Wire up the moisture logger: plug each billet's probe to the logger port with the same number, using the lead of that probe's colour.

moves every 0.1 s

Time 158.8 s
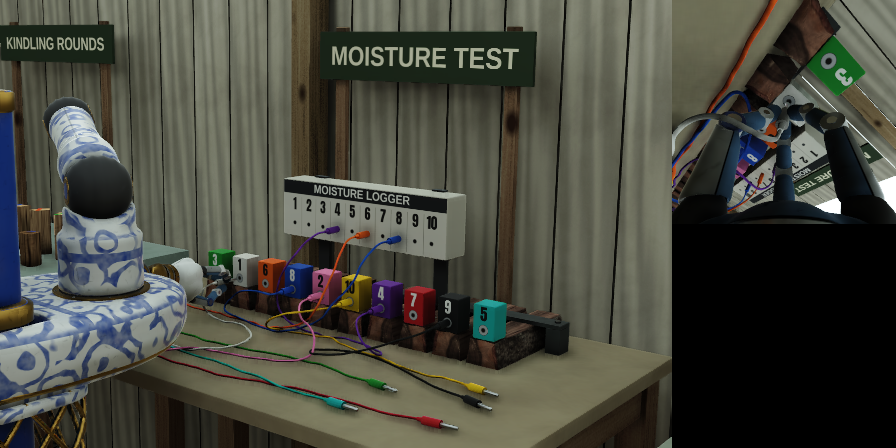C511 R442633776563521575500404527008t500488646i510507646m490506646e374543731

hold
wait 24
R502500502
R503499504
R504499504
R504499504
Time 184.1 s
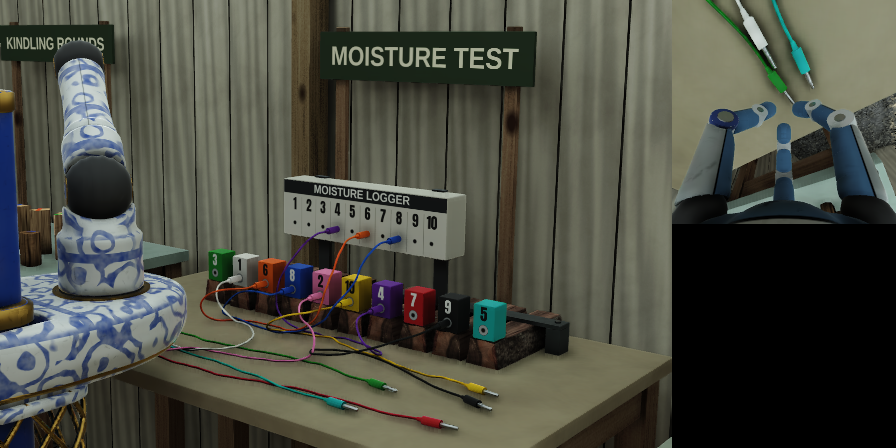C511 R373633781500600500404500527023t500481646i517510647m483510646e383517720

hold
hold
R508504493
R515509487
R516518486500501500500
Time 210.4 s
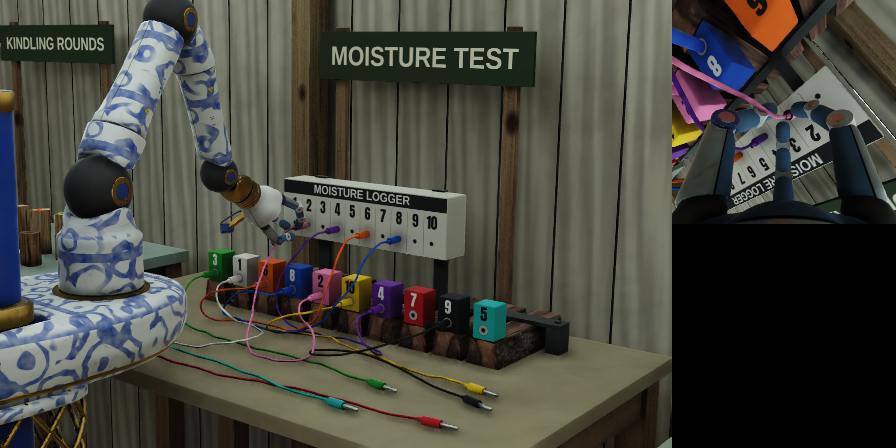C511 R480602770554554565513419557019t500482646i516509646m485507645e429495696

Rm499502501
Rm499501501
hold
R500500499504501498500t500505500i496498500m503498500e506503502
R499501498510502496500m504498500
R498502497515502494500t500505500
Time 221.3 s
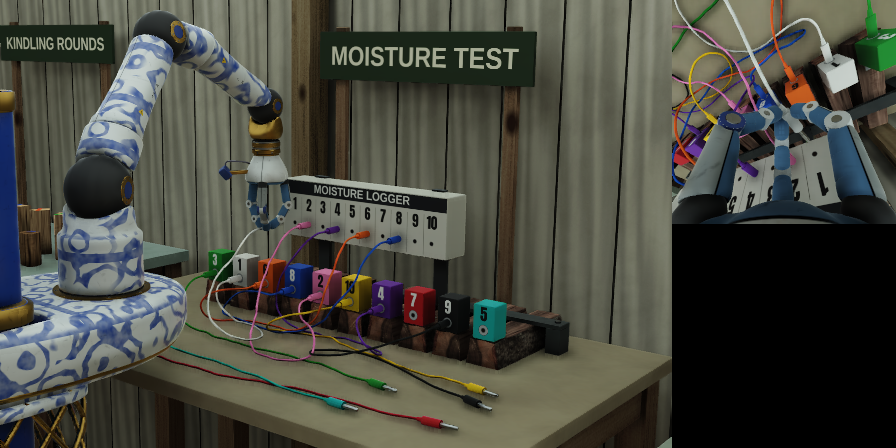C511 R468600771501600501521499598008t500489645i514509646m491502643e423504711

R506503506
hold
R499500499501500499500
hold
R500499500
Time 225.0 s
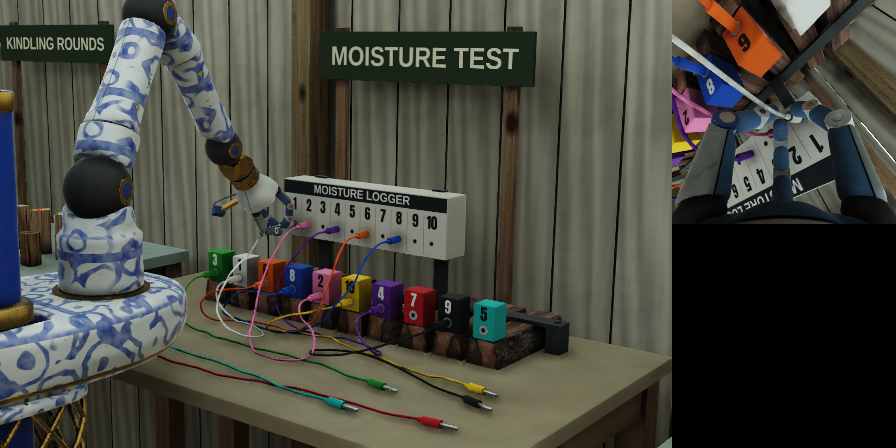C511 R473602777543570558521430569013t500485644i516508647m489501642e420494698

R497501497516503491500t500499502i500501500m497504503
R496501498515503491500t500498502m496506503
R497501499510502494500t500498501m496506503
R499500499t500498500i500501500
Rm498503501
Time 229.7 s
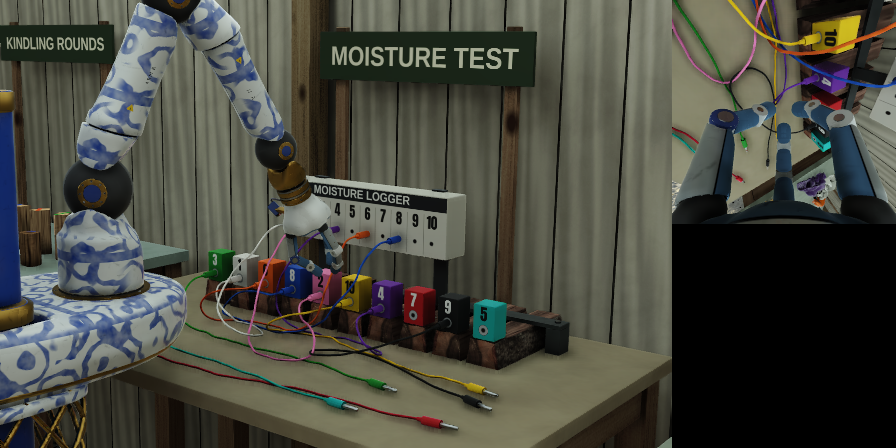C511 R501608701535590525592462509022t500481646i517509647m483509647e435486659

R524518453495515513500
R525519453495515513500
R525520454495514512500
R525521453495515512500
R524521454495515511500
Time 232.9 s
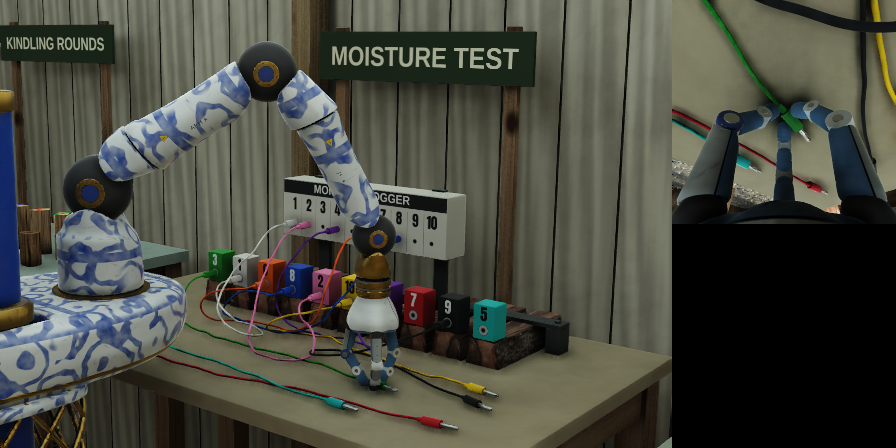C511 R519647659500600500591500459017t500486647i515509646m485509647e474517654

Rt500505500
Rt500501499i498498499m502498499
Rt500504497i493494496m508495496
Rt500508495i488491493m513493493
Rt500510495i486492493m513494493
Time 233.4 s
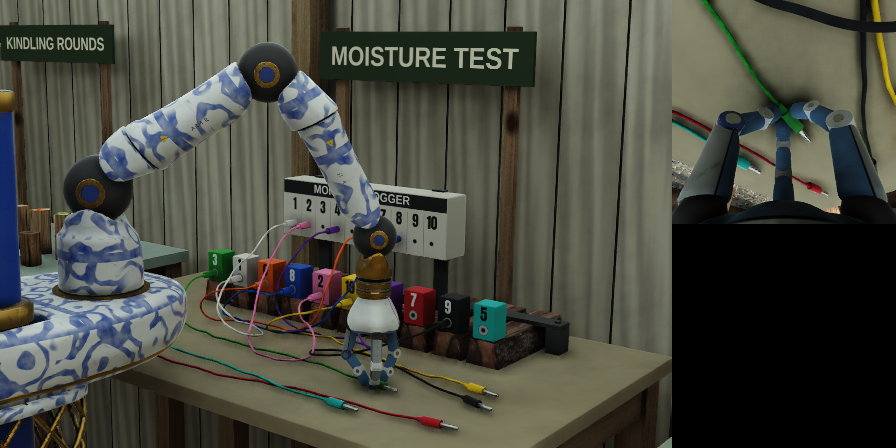C511 R519648659500600500591500459011t500489645i515508645m489505644e475517654

Rm511495494
R500501500i487493494m509497496
R500499499
R495496497500498500500
R486493492500495500500
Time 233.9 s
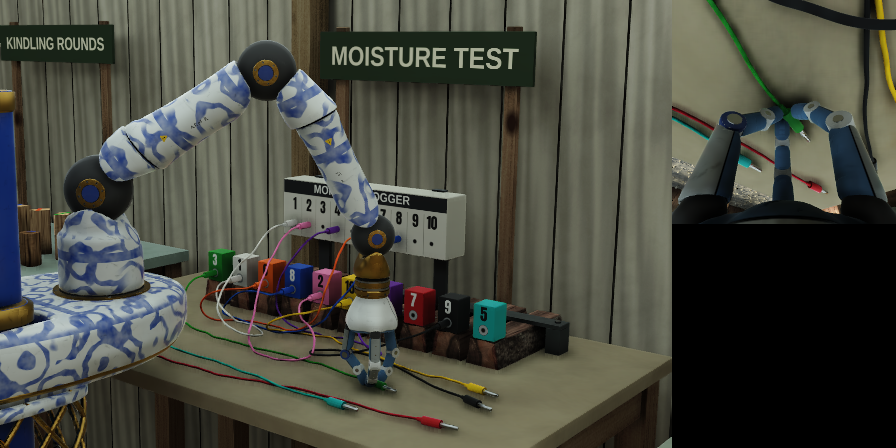C511 R518647658500600500592500461008t500490645i514510646m491502643e474516654

R474487490500490500500
R463480490500485500500
R457474495500483500500
R457471505500482501500e466467494
R461469515500481501500
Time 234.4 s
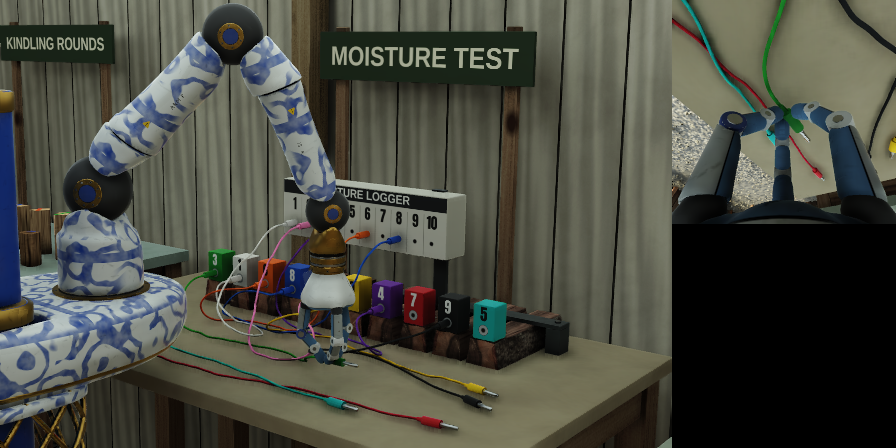C511 R498635657501600500599499488008t500491645i514510646m491502643e461502650

R465468524500481501500
R469468531500482501500
R474470536500482501500
R477471539500481501500
R480472542500481500500
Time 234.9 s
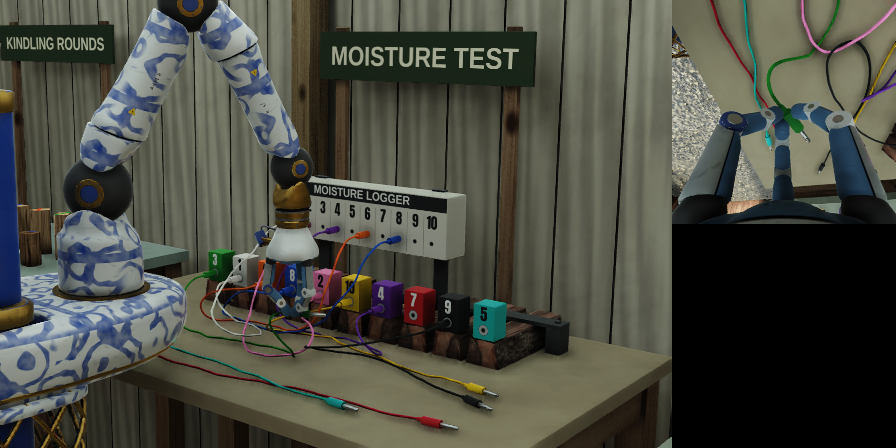C511 R484619675502600500598498522008t500491645i514510646m491502643e443489655

R484473544500482500500
R486475546501482501500
R488477547501481501500
R490478549500481501500
R493479550500482500500
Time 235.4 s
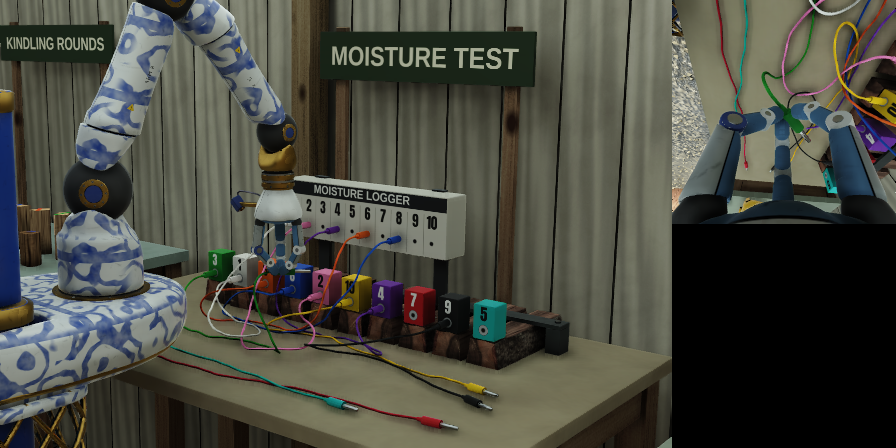C511 R477606699502600500585499553008t500491645i514510646m491502643e433485661

R495480550501482500500
R496482550501482500500
R498484551501482500500e515507512
R500487552500481500500
R503489553500481500500
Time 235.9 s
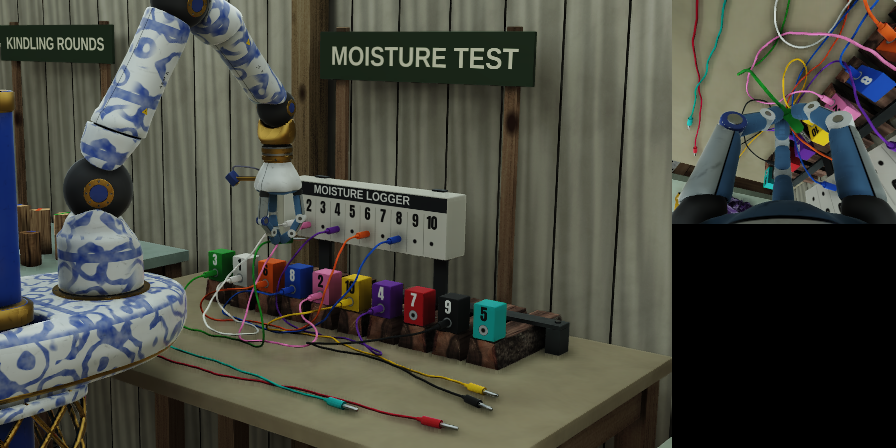C511 R476597726502600500562499578008t500491645i514510646m491502643e438488668

R505493553501482500500
R508496553501482500500
R512501551501482500500
R515508550501482499500
R517512543501484499500
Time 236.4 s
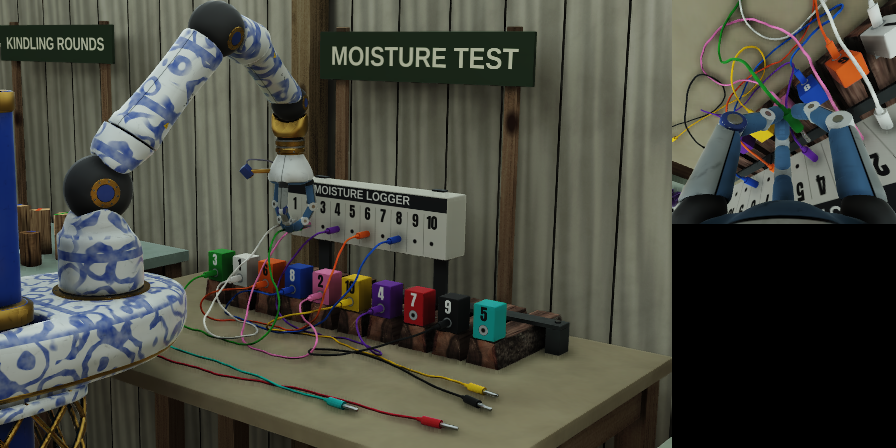C511 R482598753501600501534498594008t500491644i514510646m491502643e451500682

R516513531500487499500
R511510517501492499500
R505505506
R502501501501499499500
hold
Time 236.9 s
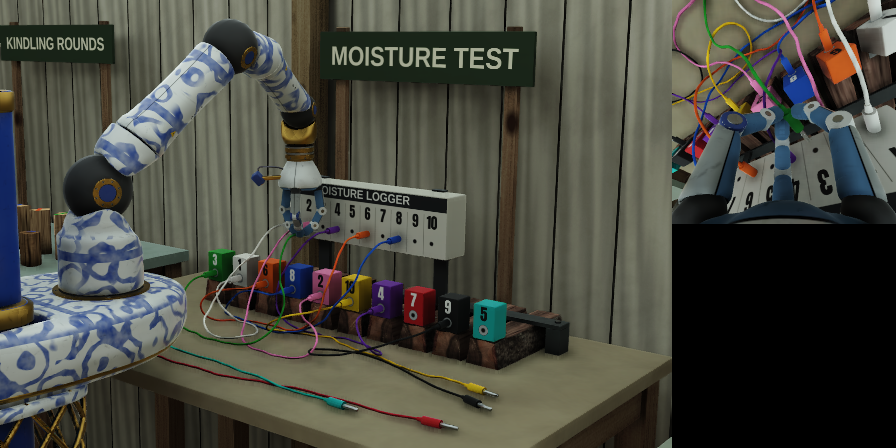C511 R485601760502600502524498597008t500491644i514510646m491502643e456507689

R500500500
R501498500
R502496503501500500500
R504496506
R505498507
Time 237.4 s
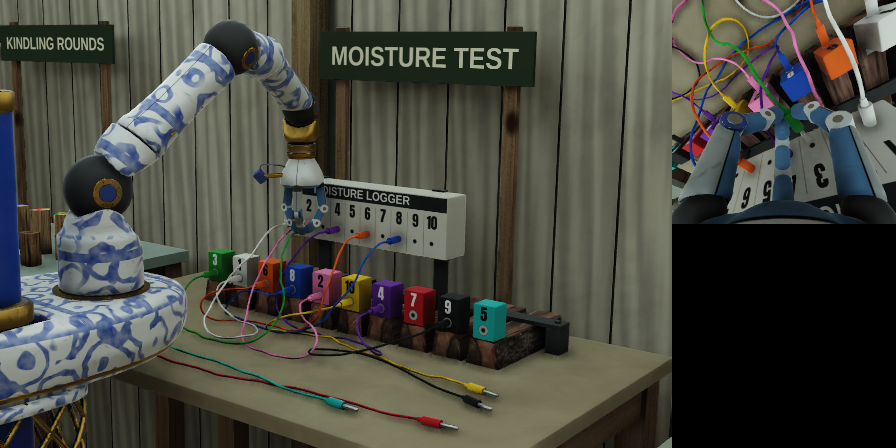C511 R487600762502600503524497597008t500491644i514510646m491502643e456507689

R506499507
R506500507
R505500506503500497500
R503501503507500493500
R503500503508500493500
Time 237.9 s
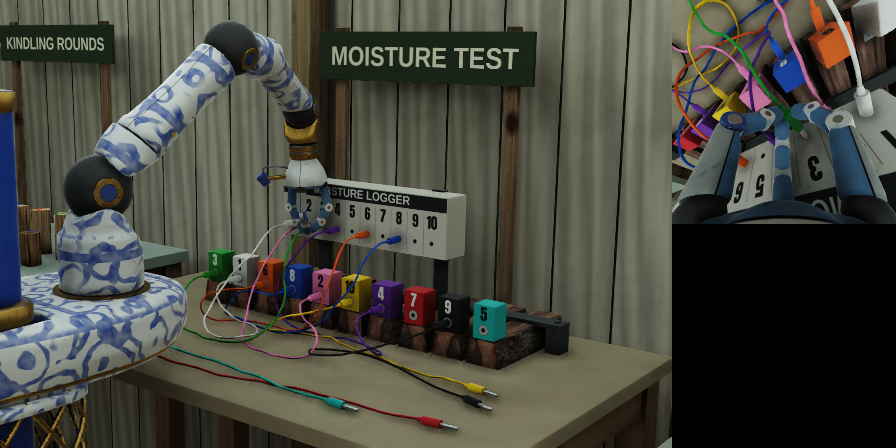C511 R489600765508599509523490597008t500491644i514510646m491502643e456508690

R504499504e501498495
R506500506502500499500
R506500507
R505499507
hold
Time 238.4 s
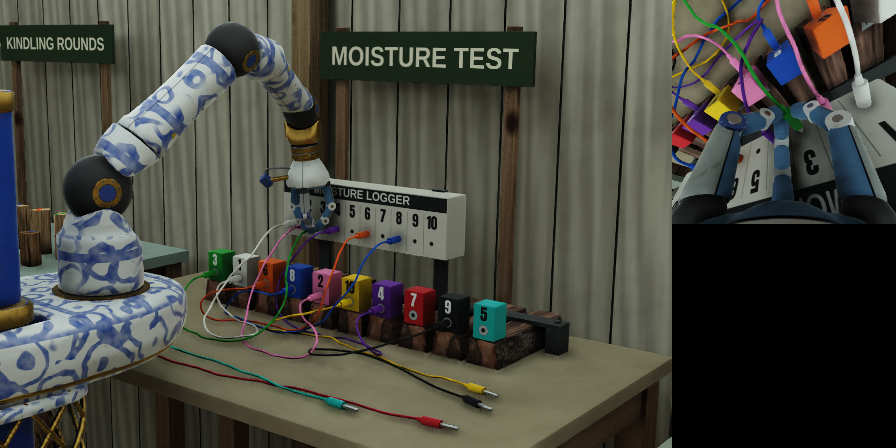C511 R491600767509599511523487596008t500489645i515508646m492501643e457508690

hold
hold
R500500500504501499500t500506497i490495495m505501498
R499500498508502499500t500502499i496498498m502500499
R498500496513503498500t500499500i501500500m499500500
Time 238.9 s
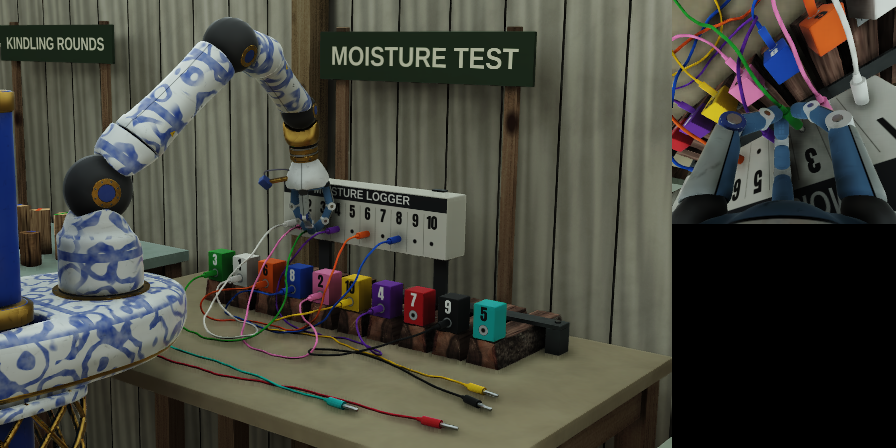C511 R491600767511598518525479595008t500489645i515509646m492501643e457506687

R497501496517503497500t500498500i501500500m499500500
R497501495518504496500t500497500i501500500m498501500
R496501495518505496500t500498500
R496501495517505496500
R496502495517505495500
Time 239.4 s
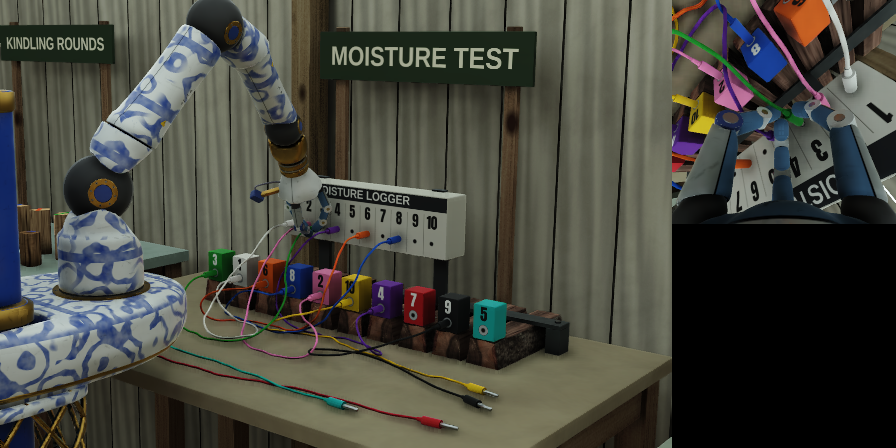C511 R490601765521586546529449581012t500487645i517509646m490502643e451498678

R496502496517505494500
R494502497517505493500
R494501497516506492500t500498501m499501501
R495500498516506490500t500495502m497504502
R496499498515506488500t500494502i499499500m496505503
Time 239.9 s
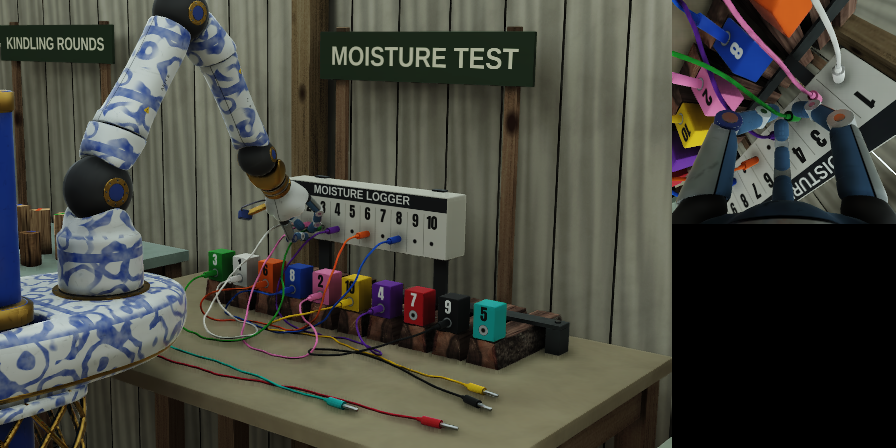C511 R488601764538565566527424559015t500484646i517509646m488504644e435493687

R498500497513506488500t500495501m496505502
R499501497508504492500t500496501i499500500m497503502
R500501499m498502501
Rt500501500
hold
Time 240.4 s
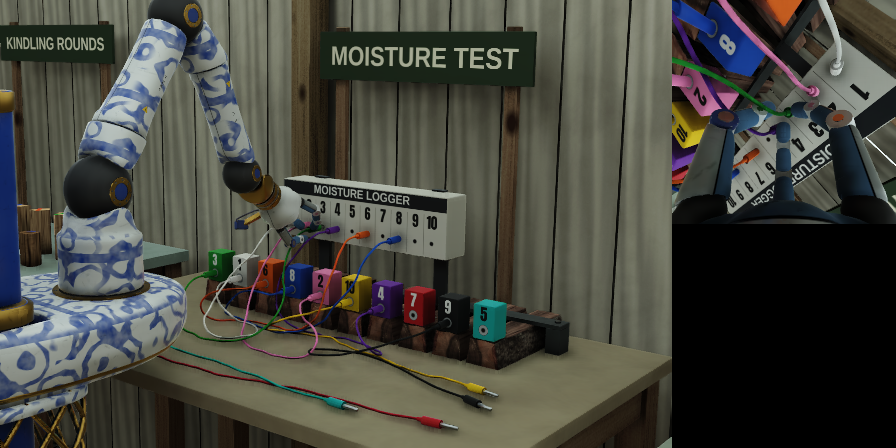C511 R488601763547554570522416550021t500480647i516509646m485508646e432494693

R499500500500501499500t500504499i498499500m502500500
R498502499505502495500t500506500i496498500m504498500
R497504499510504489500
R497504498512505486500t500505500i496498500m504498500
R497502498511504486500t500505500i496498500m504498500
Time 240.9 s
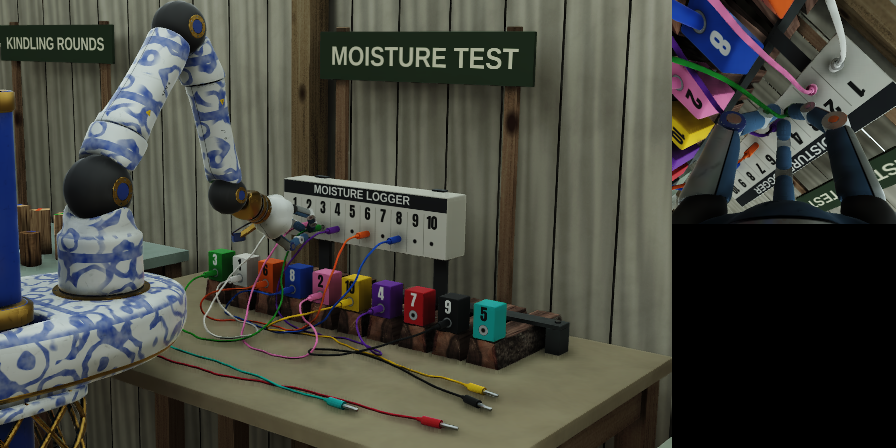C511 R487602762558537573511408538010t500488647i512507647m489506646e433499700

R500500501507502491500t500502500i498499500m502499500
R504500505t500508497i490494495m510495495
R506499507t500501500i498499500m502499500
R506499508t500506497i493496496m506496496
R509499511t500506497i493496496m506497497
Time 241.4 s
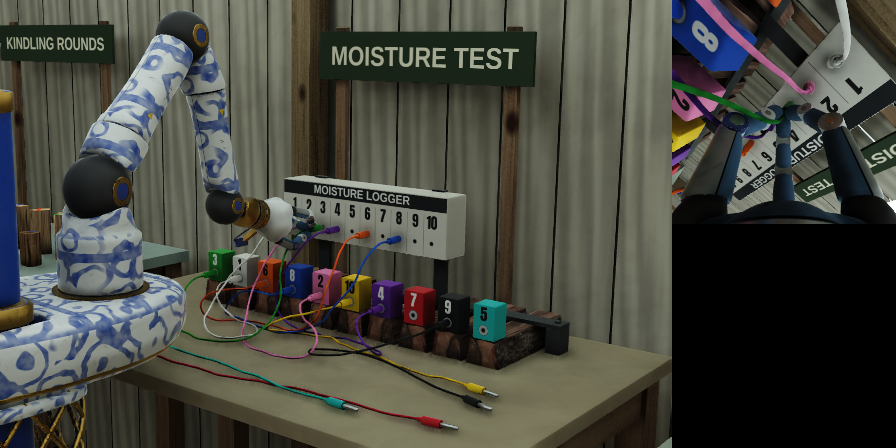C511 R488601764561531573506406535002t500490647i509505646m494502643e434503705

R511500514t500508496i491495495m506497497
R513500515t500510495i489495494m506498498
R514501518i488495494m507499498
R509501513t500512494i487494493m508498497
Ri486494493m509498497
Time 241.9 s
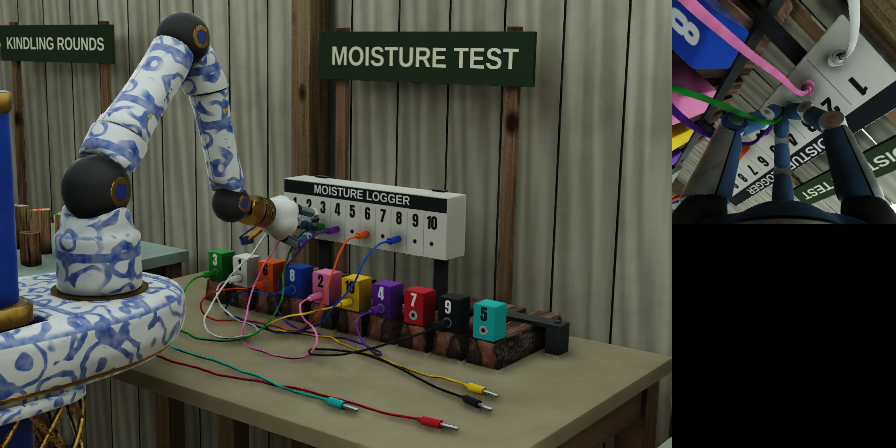C511 R491601767560531573506406535002t500488647i511503645m495499641e434504705

Rt500514493i484494492m509498496
Rt500515493m510498496
R507502510t500515492i483494491
R503502505t500510494i488497494m506500498
R499502499t500500498i498502499m496506503
R497500492498501502500t500493499i505506501m489509504
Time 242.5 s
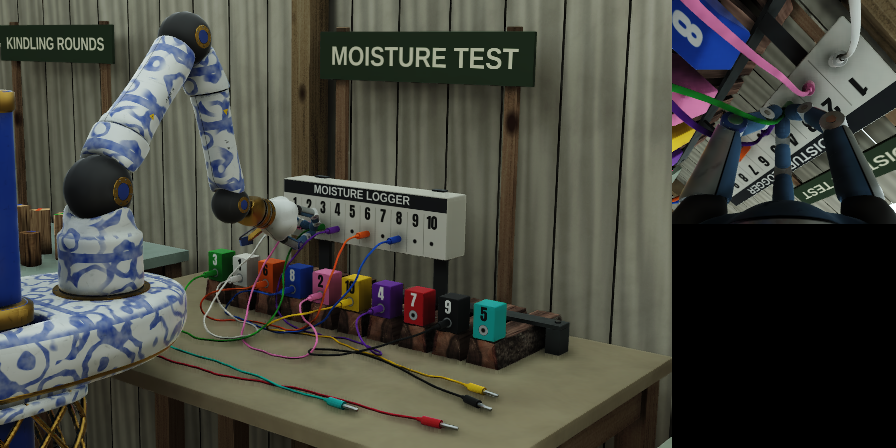C511 R490601766560531573506406535003t500488646i510505645m494502643e434504705

R497496485495501504500t500492500i507506501m488510505
R498487482491500507500t500492501i508505502m489507504
R500479482488501510500t500497501i504502501m495503502
R498477475489505511500m499501500
R496479468493509510500
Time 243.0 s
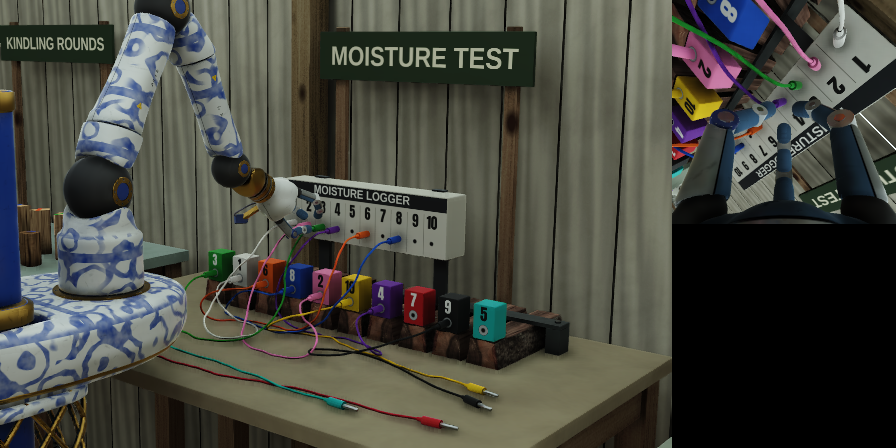C511 R489593755558551564522415548023t500481647i517510647m483510647e427491690

R501488460495513509500i499500500
R508497455495515510500
R515504453495516511500
R519508453496516511500
R521512452496516511500
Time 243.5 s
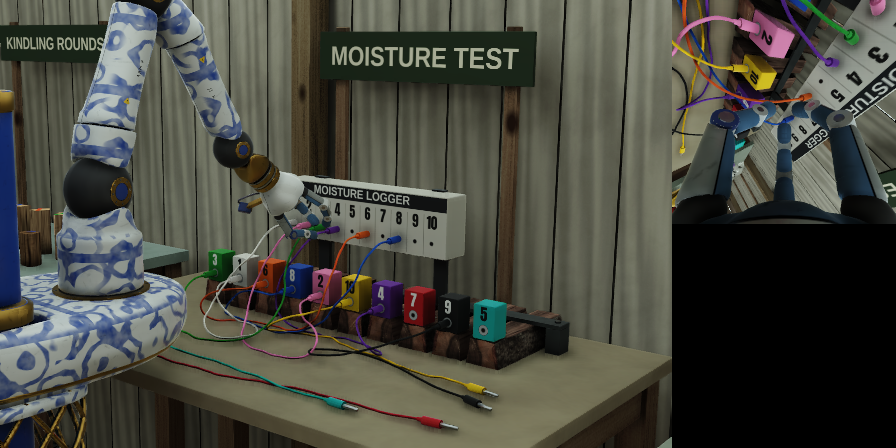C511 R495594731561566544549425544022t500481647i516510647m484510646e421485676

R520513451496516511500
R518513449496516511500
R515514448497516511500
R513515448497515510500
R511515447498514510500
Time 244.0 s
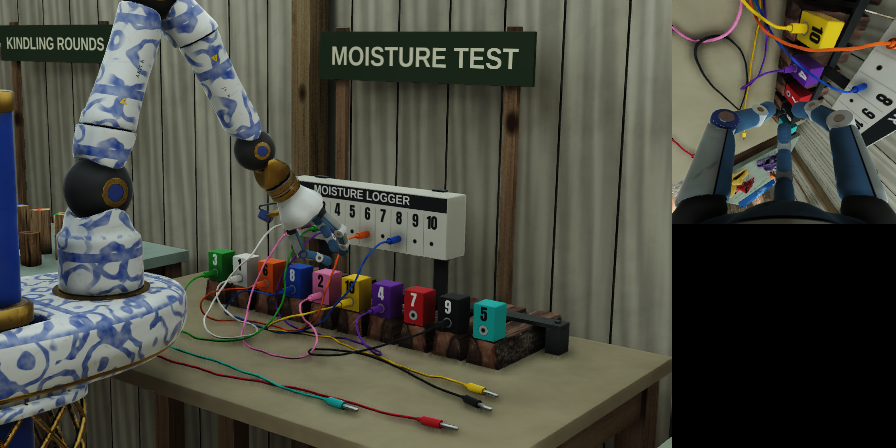C511 R502601706557578526571438532022t500481647i516510647m484510646e425484671

R507515446498514511500
R503516446498514511500
R499516447498514511500
R496516447499514512500
R493517447499514512500
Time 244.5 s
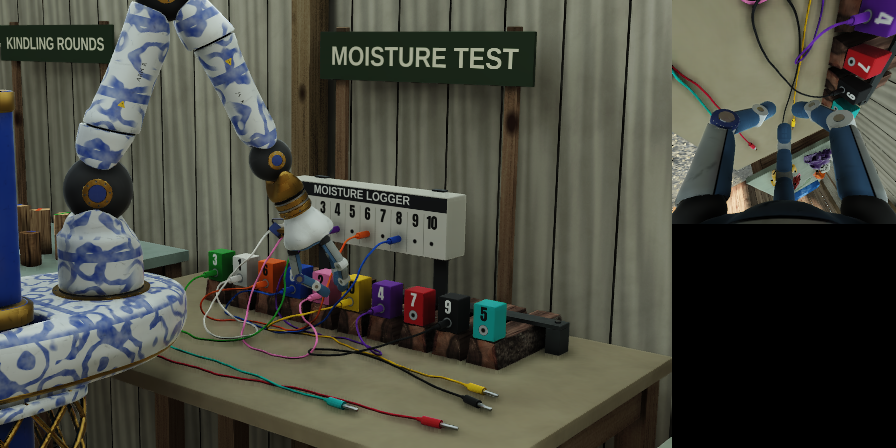C511 R502611675543590510589456511022t500481647i516510647m484510646e433485660

R493518448499514513500
R499518450500514513500
R506519450500515514500
R510521451500514514500
R511522452499514514500
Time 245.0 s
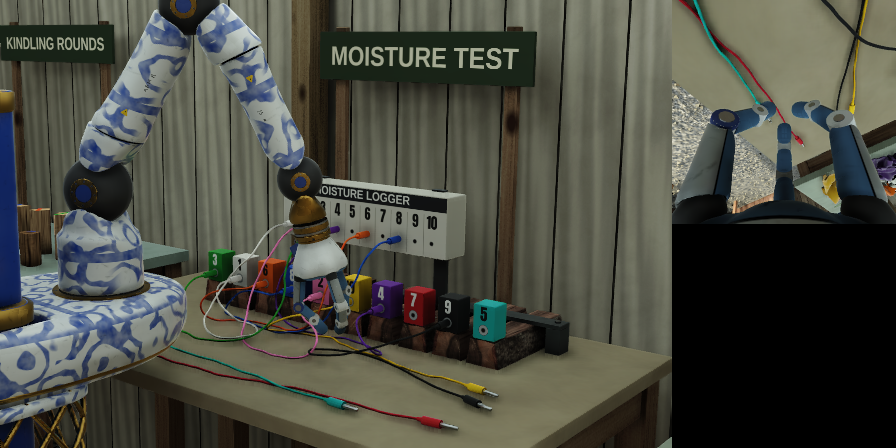C511 R503622649521598503597480487022t500481647i516510647m484510646e444490647

R511522453499514514500
R511523456499514514500
R509522465499511512500
R506518477499508508500e520520487
R502510489499504504500e510511492
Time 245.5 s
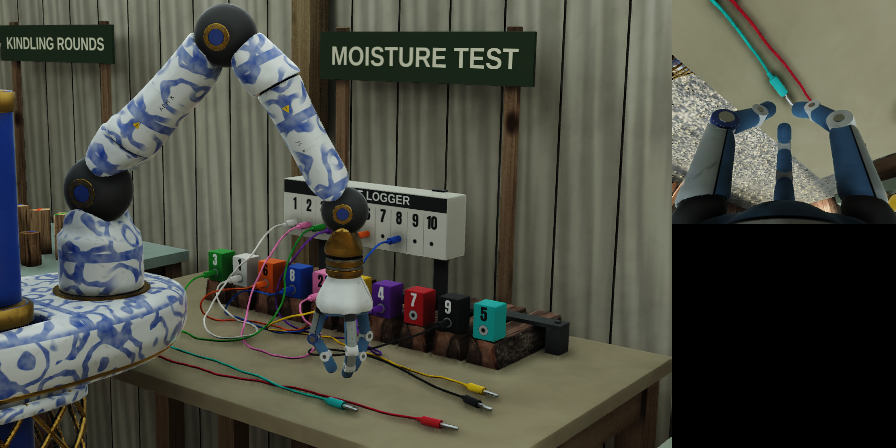C511 R507633631500600500595500468022t500481647i516510647m484510646e459502638

Re503503498
hold
hold
R494505506
R487511513
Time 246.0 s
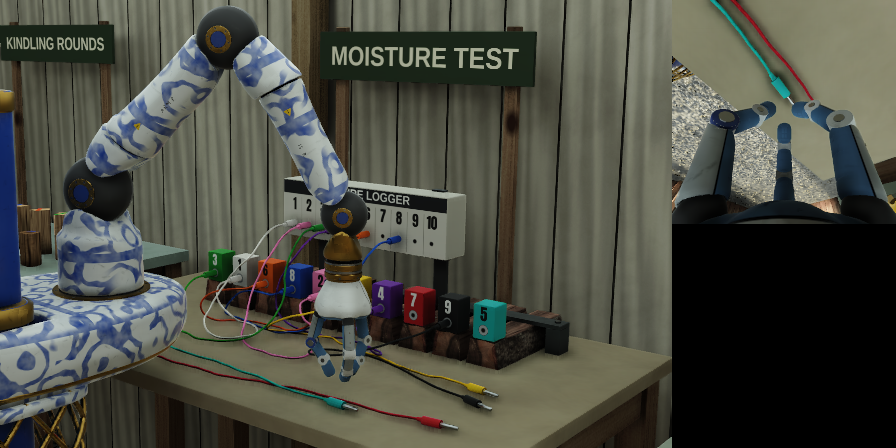C511 R505634632500600500595500468022t500481647i516510647m484510646e460503637

R487519513
R491524508
R496525504
R498521502
R499516501
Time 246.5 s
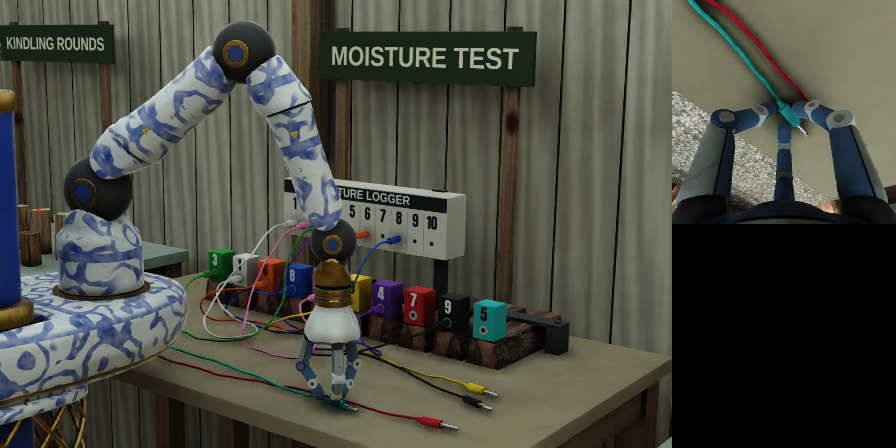C511 R502646635500600500595500468022t500481647i516510647m484510646e466509639

R500511500
R500506500
hold
hold
hold
Rt500505500i496498500m504497500
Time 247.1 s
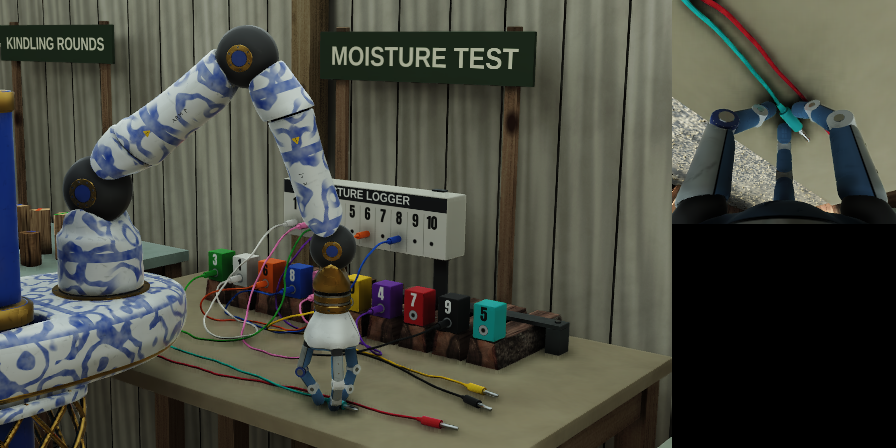C511 R501647635500600500595500468022t500481647i516510646m484510646e468510639

hold
Rt500505500i496497500
R500503500500500500500t500505500i501500500m499500500
Rt500504498i495497497m505498497
R500503500t500507496i490494494m510495494
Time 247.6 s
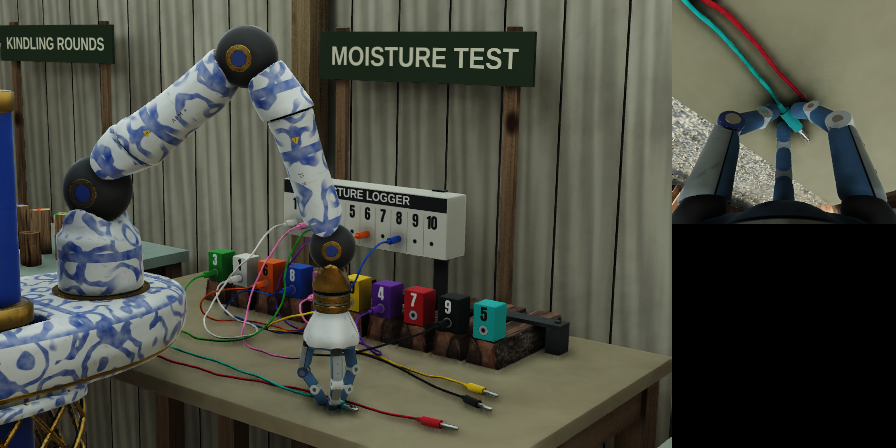C511 R501647635500600500595500468015t500487646i515509646m486507646e468510639

Rt500509495i485491492m515492492
Rm513494494
Rt500508496i487492494
hold
R500500499
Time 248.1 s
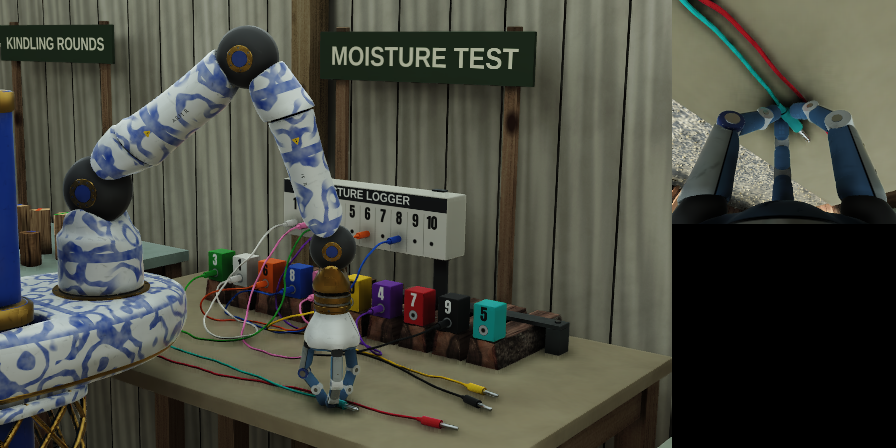C511 R502648635500600500595500468010t500488645i514508646m490502644e468511639

R500499500
R500492500500498500500
R499482501500494500500
R499470506500489500500
R498460513500485500500
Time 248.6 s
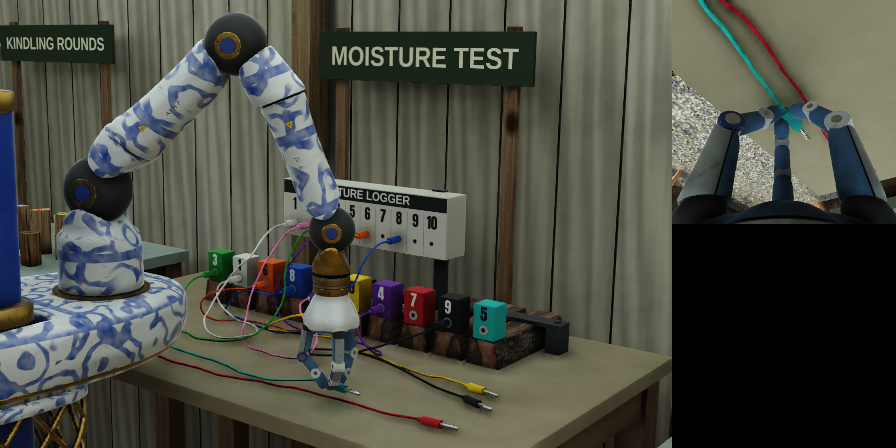C511 R501638637501600500598499479009t500489645i514509646m491502643e463506639

R497455521500483500500
R495457528500482500500
R496461535500481500500
R496465540500481501500
R495470543500481501500
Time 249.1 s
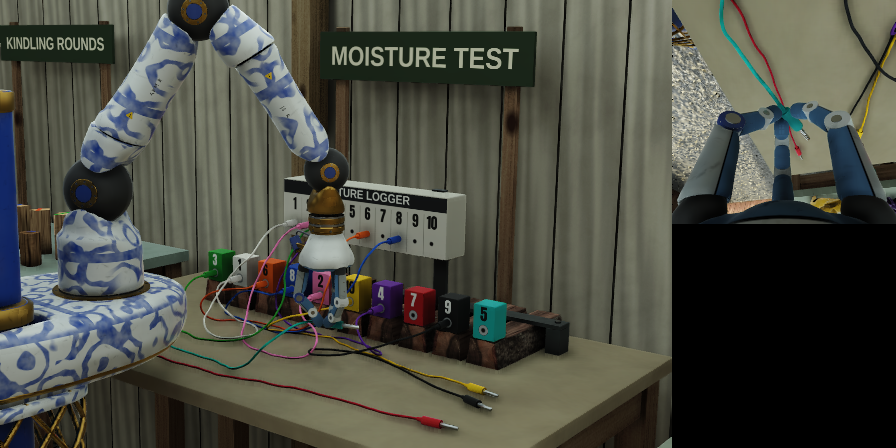C511 R499619652501600500600499509008t500489645i514509646m491502643e448492647

R495474544501481500500
R495476546501481500500
R496479548500482500500i486491492
R496481550500482500500
R496483549501481500500
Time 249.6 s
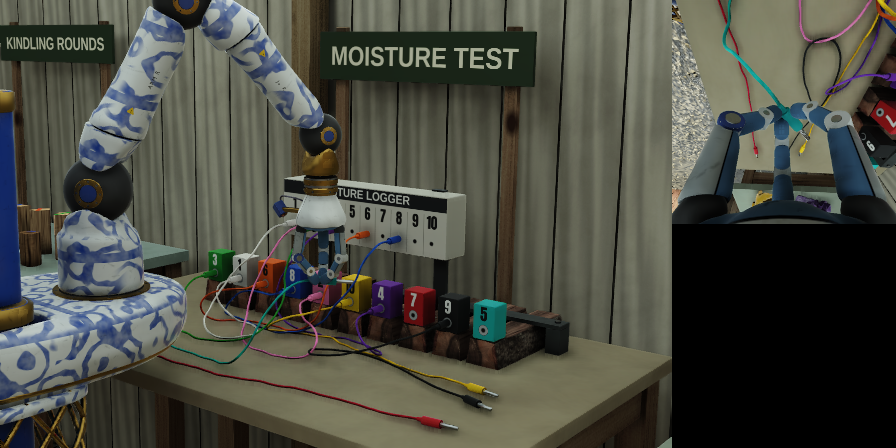C511 R497606680502600500589499545008t500489645i514509646m491501643e441488655

R497485549501481500500
R497487551500481500500
R498489552500482500500
R498490552501481500500
R499492552501481500500e515509513
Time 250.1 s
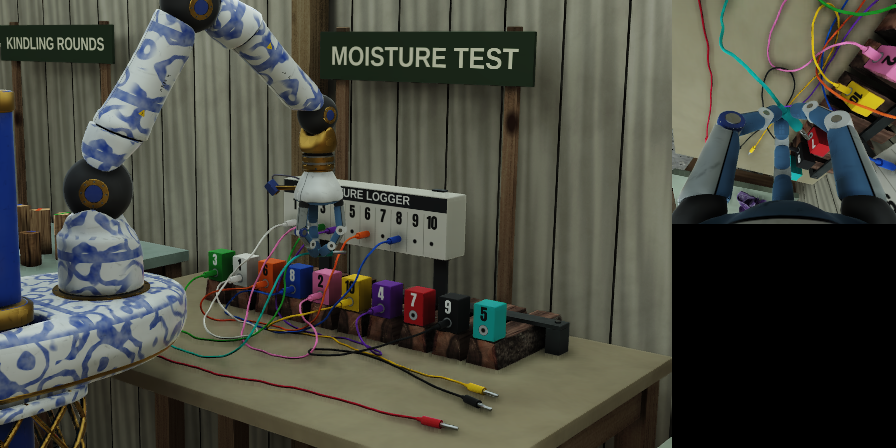C511 R495599707502600501568498573008t500489645i514509646m491501643e443489662

R500494552501482500500
R501496552500482500500
R502498553500481499500
R505501553501481499500
R508504552501481500500
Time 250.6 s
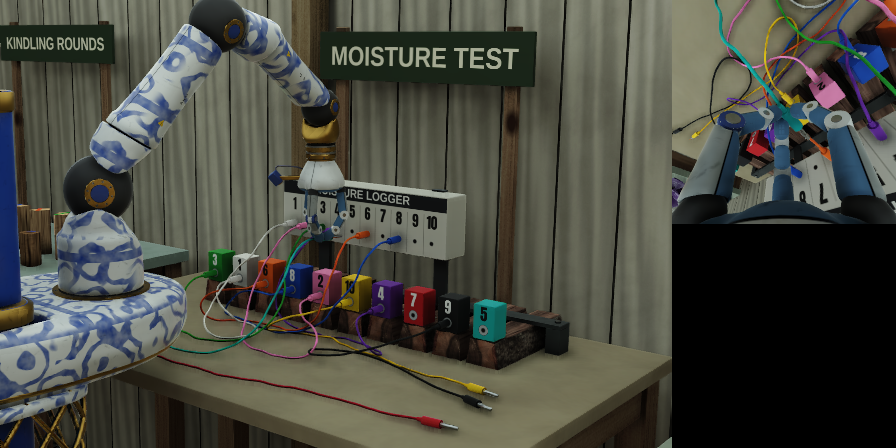C511 R497598732502600501543498590008t500489645i514509646m491501643e453497673

R510506545501483500500
R511508533500487499500
R508507519500492499500
hold
R501500501
